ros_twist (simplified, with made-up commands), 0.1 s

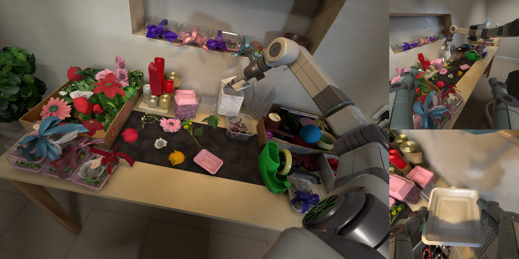R 615 -690 183, 58 -2 -82, 6 -100 6, 93, tips 0 -58 145, 12 50 146, -12 56 147. L 578 89 353, -10 -95 -30, -98 14 -14, 126, tips 0 75 145, 12 -74 147, -12 -74 147. Camera 190 -57 583, 50 -50 -71, -60 -79 14

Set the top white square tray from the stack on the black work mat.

right_twist: {linear: {x: -0.102, y: 0.079, z: 0.017}, angular: {x: -0.01, y: 0.00, z: -0.51}}
right_gripper: {position: 0.078}
right_thumb: {thumb_x: 0.000, thumb_y: 0.000, thumb_z: 0.000}
right_index: {index_x: 0.000, index_y: 0.000, index_z: 0.000}
right_middle: {middle_x: 0.000, middle_y: 0.000, middle_z: 0.000}
left_twist: {linear: {x: -0.002, y: 0.005, z: 0.000}, angular: {x: 0.00, y: 0.00, z: 0.00}}
left_gripper: {position: 0.126}
left_thumb: {thumb_x: 0.000, thumb_y: 0.000, thumb_z: 0.000}
left_index: {index_x: 0.000, index_y: 0.000, index_z: 0.000}
left_middle: {middle_x: 0.000, middle_y: 0.000, middle_z: 0.000}
